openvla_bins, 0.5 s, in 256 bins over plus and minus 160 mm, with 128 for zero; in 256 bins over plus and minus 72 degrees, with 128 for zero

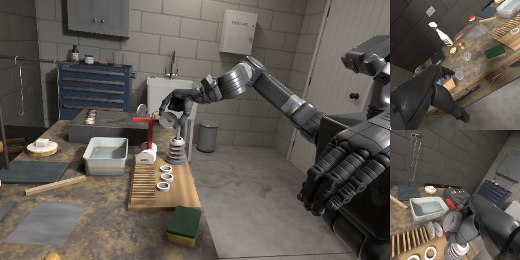R -82 -36 793, -54 81 22, -71 -58 40, 36, tips 15 13 124, 16 82 126, 7 45 62, -10 43 56, -22 42 51. L 210 94 349, -12 94 32, 98 6 19, 96, tips 15 12 123, 21 -106 124, 4 -106 125, -13 -107 122, -28 -104 102. Base. Camera 411, 12 -94 -32

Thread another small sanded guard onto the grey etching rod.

144 118 152 91 143 158 54 128 128 128 128 128 128 128 128 128 128 128 128 128 128 128 128 128 128 128 128 128 255 128 128 128 128 128 128 128 128 128 128 128 128 128 128 128 128 128 128
